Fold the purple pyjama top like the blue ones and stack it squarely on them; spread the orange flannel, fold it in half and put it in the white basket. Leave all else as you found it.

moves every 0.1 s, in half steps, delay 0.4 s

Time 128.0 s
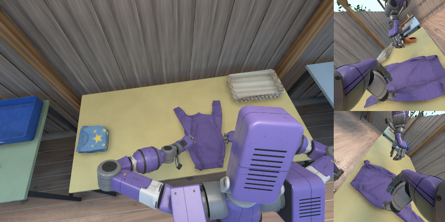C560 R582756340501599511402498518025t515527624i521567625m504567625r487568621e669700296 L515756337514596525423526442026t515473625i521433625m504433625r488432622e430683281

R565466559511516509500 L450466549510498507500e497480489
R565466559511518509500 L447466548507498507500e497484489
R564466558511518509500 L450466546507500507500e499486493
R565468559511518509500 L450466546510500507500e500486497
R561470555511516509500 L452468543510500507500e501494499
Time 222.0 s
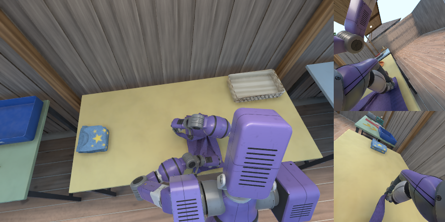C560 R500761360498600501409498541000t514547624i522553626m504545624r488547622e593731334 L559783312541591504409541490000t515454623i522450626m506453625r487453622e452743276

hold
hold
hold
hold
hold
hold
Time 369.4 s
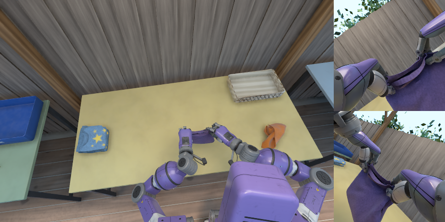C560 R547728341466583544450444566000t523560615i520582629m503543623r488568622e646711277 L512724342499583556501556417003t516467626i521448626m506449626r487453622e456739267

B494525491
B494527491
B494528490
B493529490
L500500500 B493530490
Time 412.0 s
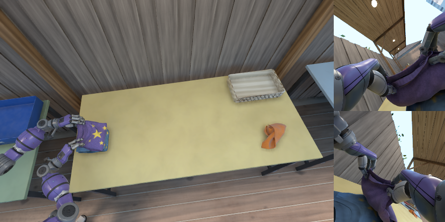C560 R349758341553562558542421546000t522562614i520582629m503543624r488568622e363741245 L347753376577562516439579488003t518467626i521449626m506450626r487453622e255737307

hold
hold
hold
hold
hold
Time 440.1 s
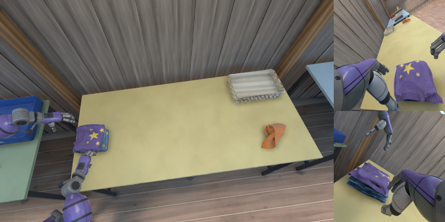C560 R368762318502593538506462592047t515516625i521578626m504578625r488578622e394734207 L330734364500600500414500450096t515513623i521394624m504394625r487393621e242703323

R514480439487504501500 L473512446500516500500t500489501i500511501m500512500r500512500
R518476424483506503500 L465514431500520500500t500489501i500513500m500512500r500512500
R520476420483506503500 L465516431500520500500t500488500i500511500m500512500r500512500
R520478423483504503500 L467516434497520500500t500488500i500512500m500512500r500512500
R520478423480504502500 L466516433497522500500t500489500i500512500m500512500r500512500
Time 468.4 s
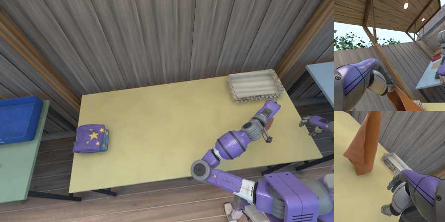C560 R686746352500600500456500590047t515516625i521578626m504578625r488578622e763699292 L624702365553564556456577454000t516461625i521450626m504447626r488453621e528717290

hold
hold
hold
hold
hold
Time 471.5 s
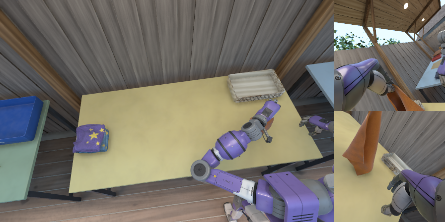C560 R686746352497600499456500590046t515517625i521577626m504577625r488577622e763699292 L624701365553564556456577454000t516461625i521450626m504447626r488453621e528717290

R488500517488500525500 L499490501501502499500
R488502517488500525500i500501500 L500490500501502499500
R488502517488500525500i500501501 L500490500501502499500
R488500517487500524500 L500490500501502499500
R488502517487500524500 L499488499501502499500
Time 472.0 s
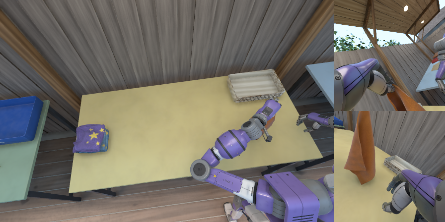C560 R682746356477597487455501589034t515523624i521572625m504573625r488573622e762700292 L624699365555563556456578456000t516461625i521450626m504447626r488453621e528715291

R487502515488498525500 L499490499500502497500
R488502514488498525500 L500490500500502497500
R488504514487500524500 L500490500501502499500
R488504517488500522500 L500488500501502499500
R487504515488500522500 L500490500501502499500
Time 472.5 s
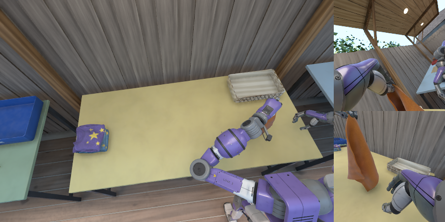C560 R678747360456587476454501589036t515522625i521573626m504573625r488573622e761704294 L624696365557561555456579457000t516461625i521450626m504447626r488453621e527713291

R487504515487500524500 L500490500503502497500
R487504515487500527500 L499490501503502497500
R486502517488500525500 L499490501501502499500
R487504515488498522500 L500490500501502499500
R487504515487498524500 L500490500501502499500
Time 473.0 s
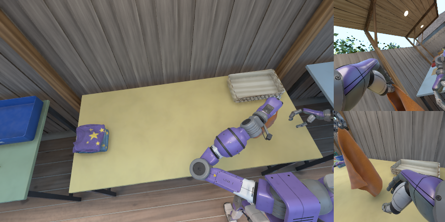C560 R674747364438571467454501589036t515522625i521573626m504573625r488573622e758711297 L624693365559560555457580459000t516461625i521450626m504447626r488453621e527712291

R487504515487500524500 L500490500501502499500
R488504514488500522500 L500490500501502499500
R491504508494500514500
hold
hold
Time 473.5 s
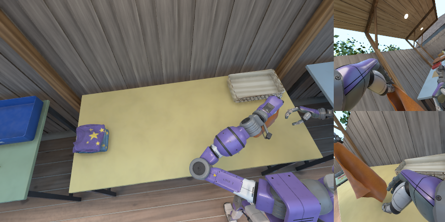C560 R670747368424550459452500588036t515522625i521573626m504573625r488573622e752721300 L624690365561558555457582461000t516461625i521450626m504447626r488453621e526710292

hold
hold
hold
hold
hold
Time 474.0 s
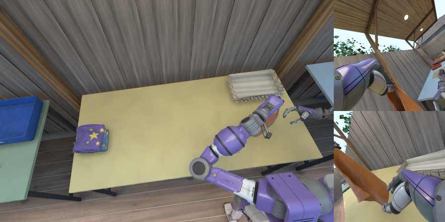C560 R668747369420542457452500588036t515522625i521573626m504573625r488573622e749726301 L624689365561557555457582462000t516461625i521450626m504447626r488453621e526710292

hold
hold
hold
hold
hold
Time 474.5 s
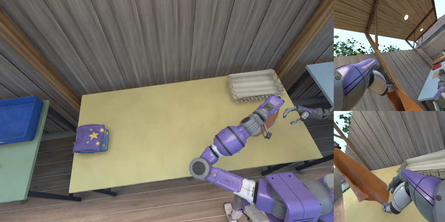C560 R668747369420542457453500588036t515522625i521573626m504573625r488573622e749726301 L624689365561557554457582462000t516461625i521450626m504447626r488453621e526710292

hold
hold
hold
hold
hold
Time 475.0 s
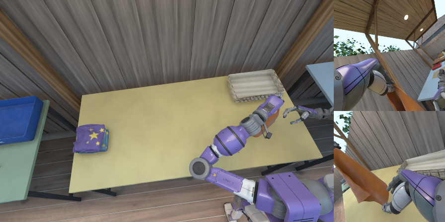C560 R668747369420542457453500588036t515522625i521573626m504573625r488573622e749726301 L624689365561557554457582462000t516461625i521450626m504447626r488453621e526710292

hold
R485500495497500503500e500496503
R469500491496502504500e497502503
R462500489497502506500e494508500
R462502489497502506500e492512500
R463502491499502504500
R462502489497504506500
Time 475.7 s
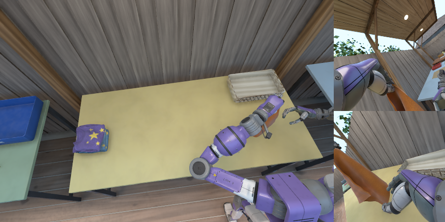C560 R666747369420541457453500588036t515522625i521573626m504573625r488573622e749725301 L624689365561557555457582462000t516461625i521450626m504447626r488453621e526710292

R463500488497504506500
R465500489
R479500495499500501500
R493500498499500501500
hold
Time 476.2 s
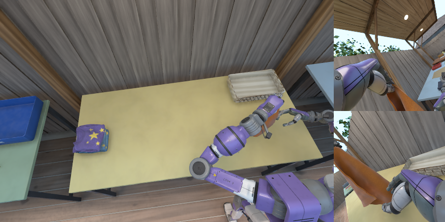C560 R656747366417536458455500589036t515522625i521573626m504573625r488573622e747728302 L624689365561557554457582462000t516461625i521450626m504447626r488453621e526710292

hold
hold
hold
hold
hold
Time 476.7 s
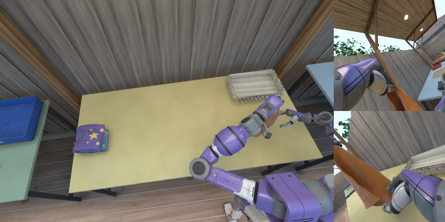C560 R652747365416534458455500589036t515522625i521573626m504573625r488573622e745730302 L624689365561557554457582462000t516461625i521450626m504447626r488453621e526710292

R489500497500498503500
R479498495499496504500
R473498495497494503500
R475498497499494504500
R475500497499494504500
R473500495499494504500
R476500492497494503500
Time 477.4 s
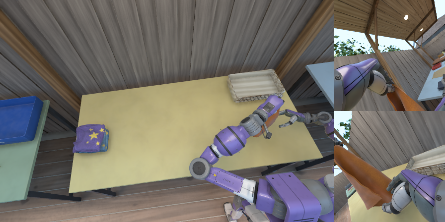C560 R650747364416533456454500589036t515522625i521573626m504573625r488573622e744731303 L624689365561557555457582462000t516461625i521450626m504447626r488453621e526710292

R479500490497496503500
R479500490497498503500
R478502488499498504500
R478502488500496503500
R480502488
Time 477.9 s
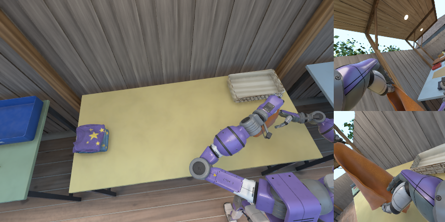C560 R643747363418529451449500586036t515522625i521573626m504573625r488573622e739734306 L624689365561557555457582462000t516461625i521450626m504447626r488453621e526710292

R487500493499498501500
hold
hold
hold
hold
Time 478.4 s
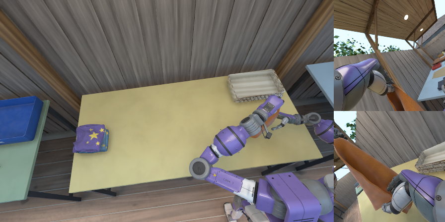C560 R637747360418526448447500584036t515522625i521573626m504573625r488573622e737736306 L624689365561557554457582462000t516461625i521450626m504447626r488453621e526710292

hold
hold
hold
hold
hold
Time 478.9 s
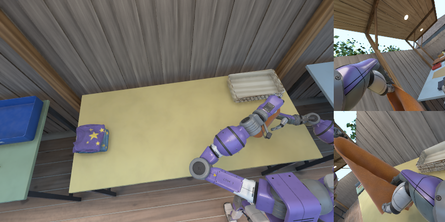C560 R637747359419525448446500584036t515522625i521573626m504573625r488573622e736736306 L624689365561557554457582462000t516461625i521450626m504447626r488453621e526710292

hold
hold
hold
hold
hold
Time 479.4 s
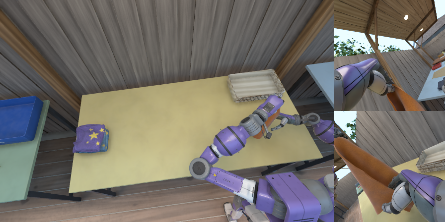C560 R637747359419526448446500584036t515522625i521573626m504573625r488573622e736736306 L624689365561557554457582462000t516461625i521450626m504447626r488453621e526710292

hold
hold
hold
hold
hold
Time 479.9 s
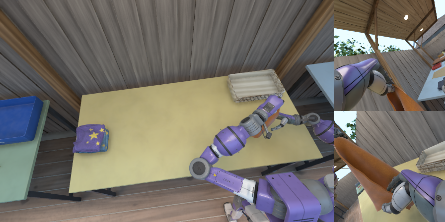C560 R637747359419526448446500584036t515522625i521573626m504573625r488573622e736736306 L624689365561557554457582462000t516461625i521450626m504447626r488453621e526710292

hold
hold
hold
hold
hold
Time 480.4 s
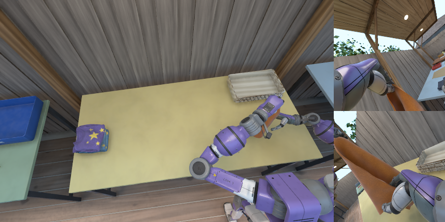C560 R637747359419526448446500584036t515522625i521573626m504573625r488573622e736736306 L624689365561557554457582462000t516461625i521450626m504447626r488453621e526710292

hold
hold
hold
hold
hold
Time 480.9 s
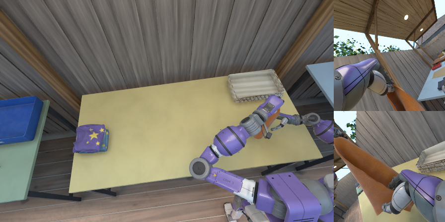C560 R637747359419526448446500584036t515522625i521573626m504573625r488573622e736736306 L624689365561557554457582462000t516461625i521450626m504447626r488453621e526710292

hold
hold
hold
hold
hold
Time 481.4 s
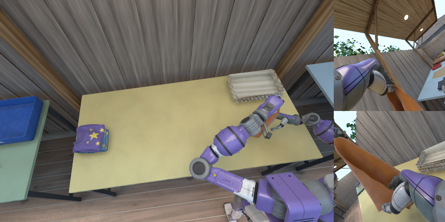C560 R637747359419526448446500584036t515522625i521573626m504573625r488573622e736736306 L624689365561557554457582462000t516461625i521450626m504447626r488453621e526710292

hold
hold
hold
hold
hold
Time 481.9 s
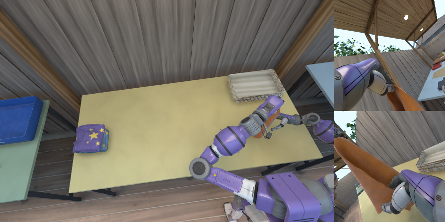C560 R637747359419526448446500584036t515522625i521573626m504573625r488573622e736736306 L624689365561557554457582462000t516461625i521450626m504447626r488453621e526710292

hold
hold
hold
hold
hold
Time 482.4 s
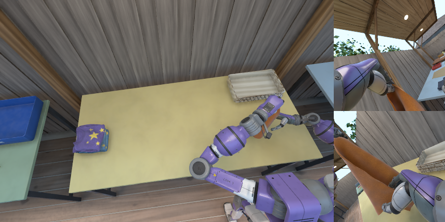C560 R637747359419526448446500584036t515522625i521573626m504573625r488573622e736736306 L624689365561557555457582462000t516461625i521450626m504447626r488453621e526710292

hold
hold
hold
hold
hold
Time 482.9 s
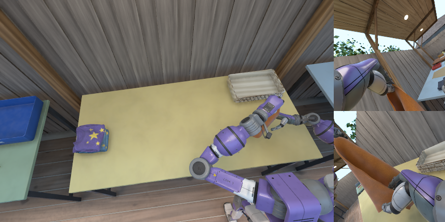C560 R637747359419526448446500584036t515522625i521573626m504573625r488573622e736736306 L624689365561557555457582462000t516461625i521450626m504447626r488453621e526710292

hold
hold
hold
hold
hold
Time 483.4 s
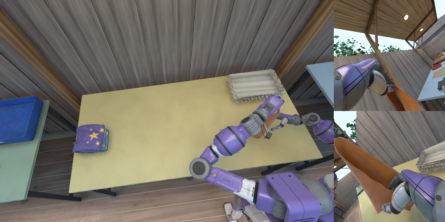C560 R637747359419526448446500584036t515522625i521573626m504573625r488573622e736736306 L624689365561557554457582462000t516461625i521450626m504447626r488453621e526710292

hold
hold
hold
hold
hold
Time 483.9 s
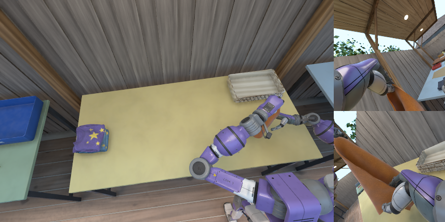C560 R637747359419526448446500584036t515522625i521573626m504573625r488573622e736736306 L624689365561557555457582462000t516461625i521450626m504447626r488453621e526710292

hold
hold
hold
hold
hold
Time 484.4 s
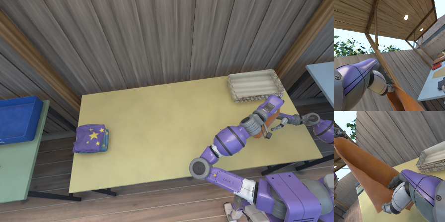C560 R637747359419526448446500584036t515522625i521573626m504573625r488573622e736736306 L624689365561557555457582462000t516461625i521450626m504447626r488453621e526710292

hold
hold
hold
hold
hold
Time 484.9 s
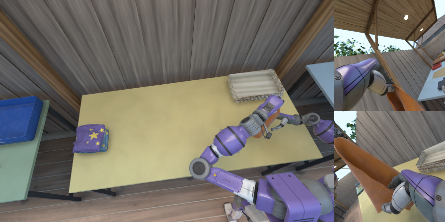C560 R637747359419526448446500584036t515522625i521573626m504573625r488573622e736736306 L624689365561557555457582462000t516461625i521450626m504447626r488453621e526710292

hold
hold
hold
hold
hold
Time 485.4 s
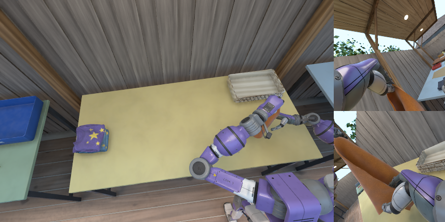C560 R637747359419526448446500584036t515522625i521573626m504573625r488573622e736736306 L624689365561557555457582462000t516461625i521450626m504447626r488453621e526710292

hold
hold
hold
hold
hold
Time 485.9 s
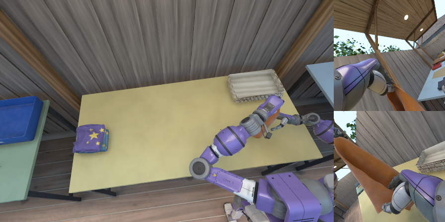C560 R637747359419526448446500584036t515522625i521573626m504573625r488573622e736736306 L624689365561557555457582462000t516461625i521450626m504447626r488453621e526710292

hold
hold
hold
hold
hold
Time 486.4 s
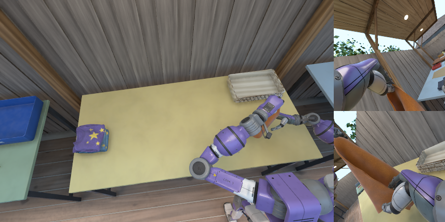C560 R637747359419526448446500584036t515522625i521573626m504573625r488573622e736736306 L624689365561557555457582462000t516461625i521450626m504447626r488453621e526710292

hold
hold
hold
hold
hold
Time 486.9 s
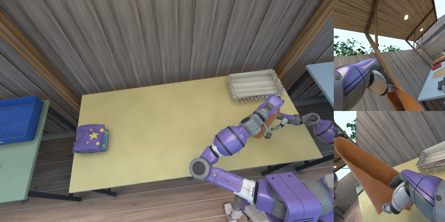C560 R637747359419526448446500584036t515522625i521573626m504573625r488573622e736736306 L624689365561557555457582462000t516461625i521450626m504447626r488453621e526710292

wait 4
R501502501t500504500i500495500m500496500r500495500
R503502503t500506500i500494500m500495500r500494500
R503502503i500494500r500494500
R504504501t500505500i500494500m500495500r500494500
Rt500505500i500494500m500495500r500494500
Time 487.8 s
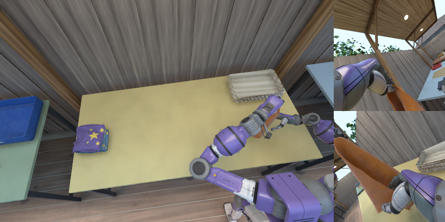C560 R637747359419526448446500584036t515522625i521573626m504573625r488573622e736736306 L624689365561557555457582462000t516461625i521450625m504447626r488453621e526710292

R503502500t500505500i500494500m500495500r500494500
R503502503t500505500i500494500m500495500r500494499
R503504503t500505500i500494500m500495500r500494499
R501502501t500505500i500493500m500495500r500494500
Rt500505500i500493500m500495500r500495500
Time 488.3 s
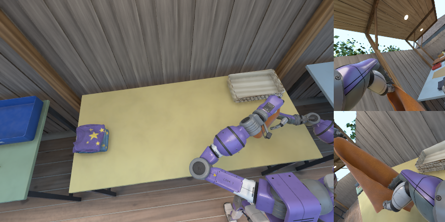C560 R638747360418525448446500584021t515529625i521564626m504565625r488564622e736737306 L624689365561557555457582462000t516461625i521450625m504447626r488453621e526710292

Rt500505500i500493499m500495500r500495500
Rt500505500i500493499m500495500r500495500
Rt500507499i500493498m500495500r500495500
Rt500509499m500494500r500495500
Rt500504499i499496499m500494500r500496500
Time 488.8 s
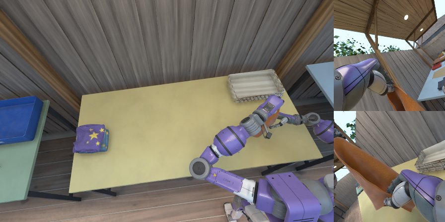C560 R638748360419525448446500584005t515536625i521555626m504558625r488555622e736737306 L624689365561557555457582462000t516461625i521450625m504447626r488453621e526710292

Rm500493499
Rt500514495i498490496m501495497
Rt502528489i498484493m501493495
Rt504539481i498477489m501490493
Rt504540481i498476489
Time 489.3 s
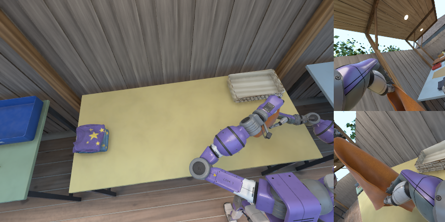C560 R638748360419526448446500584001t515536626i522553627m504552627r488548622e736737306 L624689365561557555457582462000t516461625i521450625m504447626r488453621e526710292

Rt505539481
hold
hold
hold
hold
